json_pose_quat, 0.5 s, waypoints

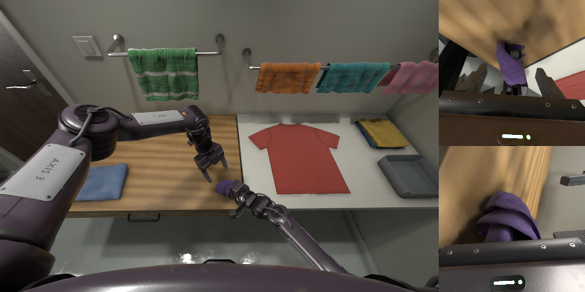R 487 -21 812, 64 64 -42, 28 32 91, 5. L 505 9 890, -26 -32 -91, 71 -71 5, 83. Base. Head 0 52. Camera 131 -1 1553, 61 0 -79, 0 -100 0
{"right": {"position": [0.487, -0.021, 0.812], "rotation": [0.213, 0.311, 0.784, 0.493], "gripper": 0.005}, "left": {"position": [0.505, 0.009, 0.890], "rotation": [0.103, 0.904, 0.370, -0.188], "gripper": 0.083}, "base": [0.000, 0.000, 0.000], "head": [0.002, 0.907]}

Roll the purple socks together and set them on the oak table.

{"right": {"position": [0.482, -0.016, 0.811], "rotation": [0.213, 0.311, 0.785, 0.492], "gripper": 0.007}, "left": {"position": [0.495, 0.003, 0.879], "rotation": [0.081, 0.901, 0.375, -0.202]}, "head": [0.002, 0.905]}
